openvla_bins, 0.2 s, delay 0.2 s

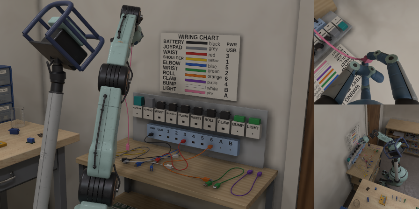R -116 -284 1756, -4 30 95, 0 -95 30, 21, tips 0 28 102, 13 2 142, -13 3 142. Base. Camera 652, 1 -98 -22

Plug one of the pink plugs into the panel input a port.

128 128 128 128 128 128 11 128 128 128 128 128 128 128 128 128 128 128 128
